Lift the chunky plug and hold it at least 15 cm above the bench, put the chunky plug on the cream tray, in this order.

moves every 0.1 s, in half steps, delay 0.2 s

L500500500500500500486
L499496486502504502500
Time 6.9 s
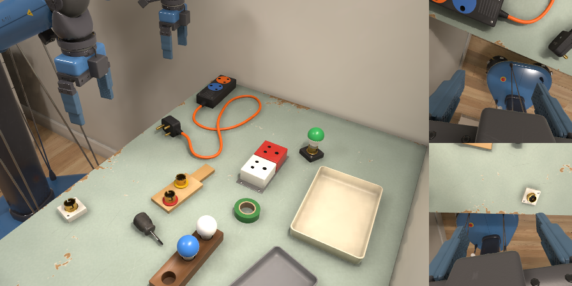C539 R439609409500600500466500406094e366575431 L473622511500600500466500406094e398577534

L501488466504510504500
L501482442506518506500
L503478424506524506500
L504474416506526504500
L506474416504526500500
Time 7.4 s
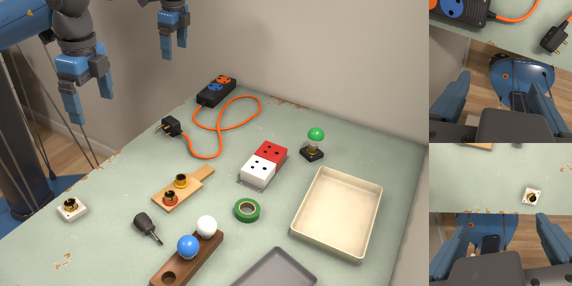C539 R439609409500600500465500406094e366575431 L473619501497600504456502410080e402576531

L504474418500526498500
L505474420498524498500
L505476420500524500500
L505476420500524502500
L505478428500522502500
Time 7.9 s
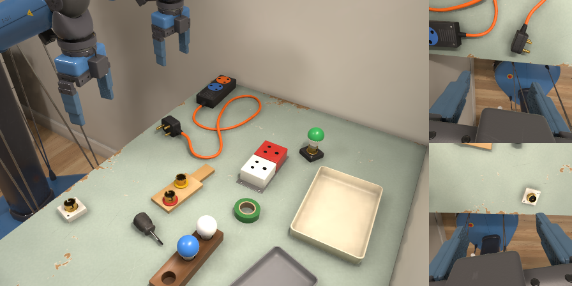C539 R439609409500600500466500406094e366575431 L475612478499600507436505423080e410571520

L504482444500518502500
L501490466498510502500
L499496488
hold
L500498502500500500500
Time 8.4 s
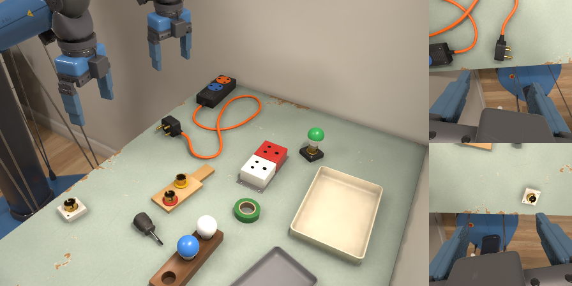C539 R439609409500600500466500406094e366575431 L475608463498600508425503434080e416565509

hold
L500500500
R500502500 L500504500
R500512500e500512500 L500512500e500514500
R498524500e500526500 L500524500e500528500
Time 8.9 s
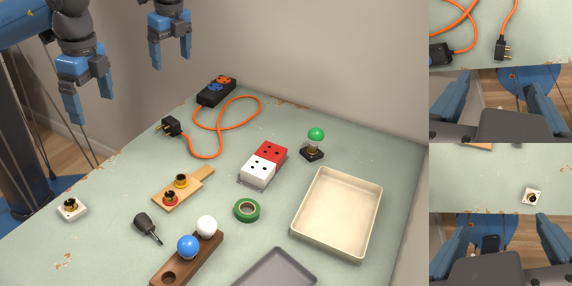C539 R439609409500600500465500406094e366575431 L475608464498600508425503434080e416565509

R498534500e500538500 L500534502e500538500
R500544500e498542500 L500544500e498542500
R500554500e496544500 L500554500e498544502
R500548500e498542500 L500550500e498542500
R500540500e500540500 L498540500e500540500
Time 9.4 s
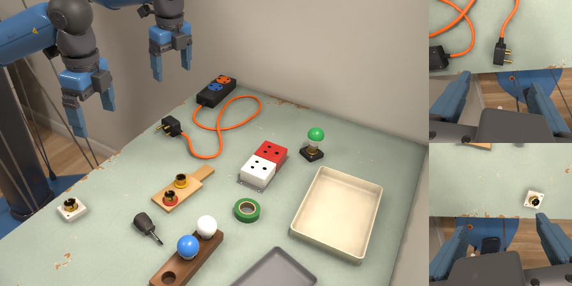C539 R439618409500600500466500406094e366583432 L475617464498600508425503434080e416573509

R500538500e500540500 L498538500e500540500
R500540500e500540500 L500540500e500540500
R500540500e500540500 L500540500e500540500
R500536500e500540500 L500536500e500540500
R500536500e500540500 L500536500e500540500
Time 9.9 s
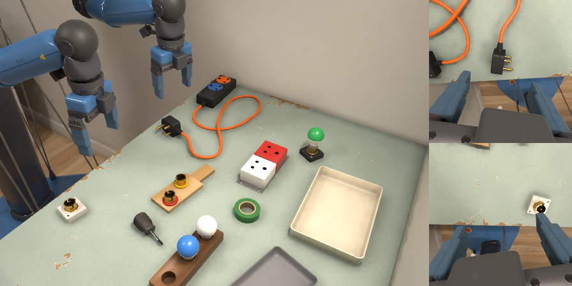C539 R439630409500600500466500406094e366594432 L475629463498600508425503434080e416584509

R500540500e500540500 L500540500e500540500
R500540500e500540500 L500538502e500540500
R500538502e500540500 L498538502e500540500
R500538502e500540500 L498538500e500540500
R500538500e500540500 L500538500e500540500
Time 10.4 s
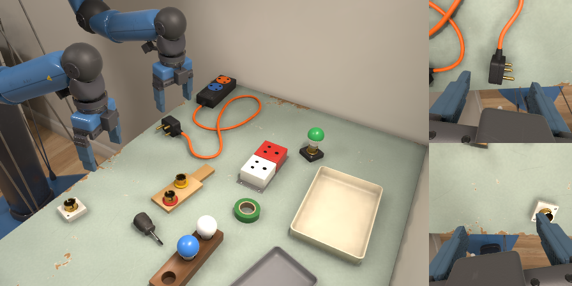C539 R439641409500600500465500406094e366605432 L475640464498600508425503434080e416595510

R498534500e502540500 L500534500e502540500
R500524500e504536500 L500524500e502536498
R500510500e504520500 L500510500e502520498
L500502500
hold
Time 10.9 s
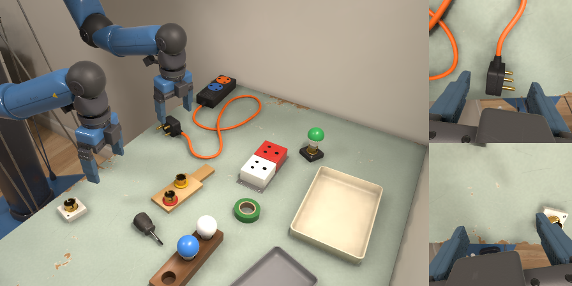C539 R439650409500600500465500406094e366616432 L475649464498600508425503434080e416606509

hold
hold
L494516504508500510500
L488534511515498517500
L487544513515498519500
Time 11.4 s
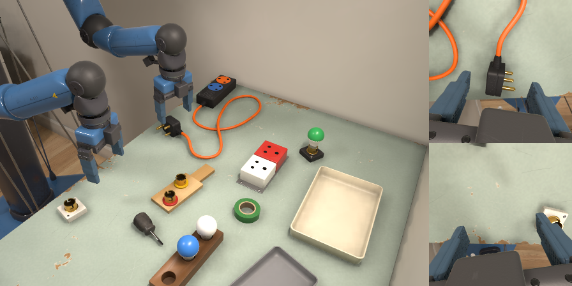C539 R439650409500600500466500406094e366616431 L475649464497600508425503434080e416606509

L487548515513498515500
L489546513508498510500
L490546510
L492540508
L492534508500500500460
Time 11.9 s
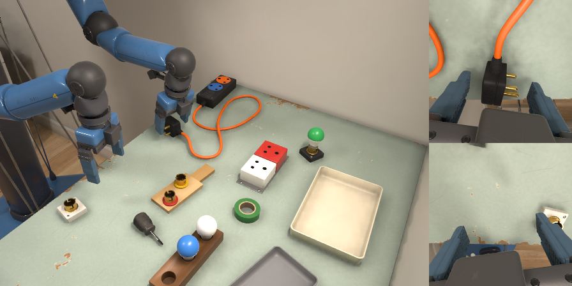C539 R439650409500600500466500406094e366617431 L472662467483597520426500433080e420603506

L494522504500500500460
L498510502500500500460
hold
L500500500498500500460
L500498500498500500460
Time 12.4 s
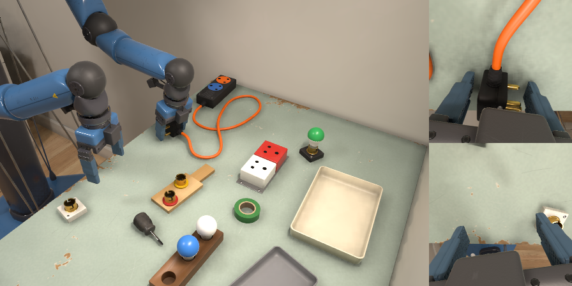C539 R439650409500600500466500406094e366617431 L471668469482596520426500433063e419604507

L500498500500500500490
L500498500500500500490
L500498498500500500490
L500500500500500500490
hold
hold
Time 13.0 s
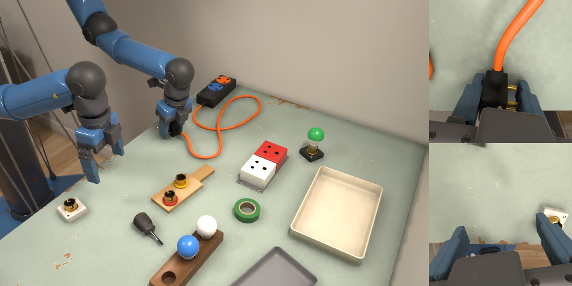C539 R439650409500600500466500406094e366617431 L471668468482597519426500433047e419604508

hold
L500476500
L500456500500500498500
L500452498498496492500
L500456498493492486500
L502458498489490482500
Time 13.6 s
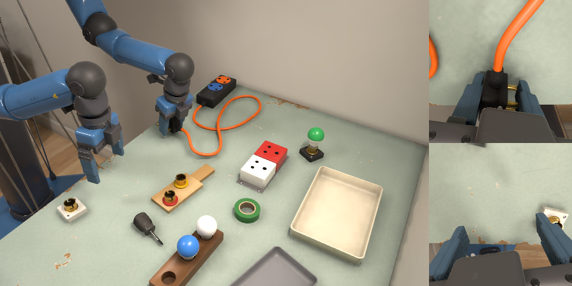C539 R439650409500600500466500406094e366617431 L471664468483597519426500433046e419605508

L506458496485488479500
L506454496485486479500
L506450496485484479500
L504448496483482479500
L504446496483482479500
